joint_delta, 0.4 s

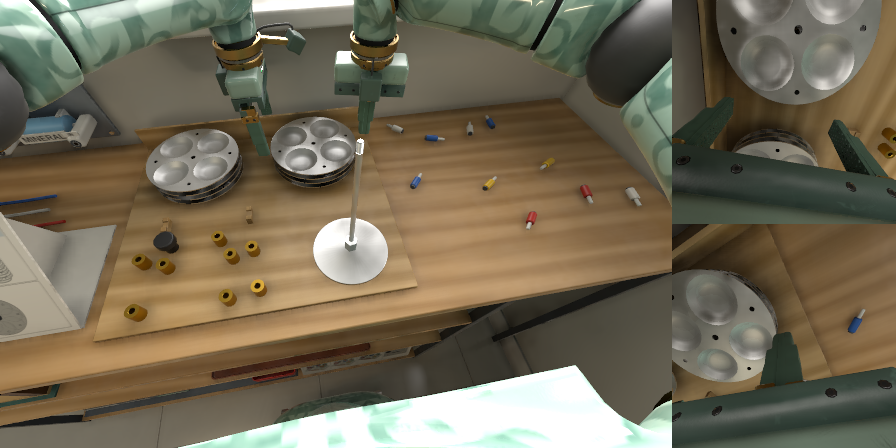R joints 107 24 -94 74 -120 108 28, 603 -138 108, 0 1 -100, -22 -97 -1, 0. L joints 109 5 -101 51 136 -102 -18, 633 48 106, 0 -5 -100, -100 7 0, 110. Torso joints 238. Base. Camera 180 -12 438, 54 -9 -84, -17 -99 0

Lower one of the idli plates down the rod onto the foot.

R473504501502490477529501 L478488496482479522505500
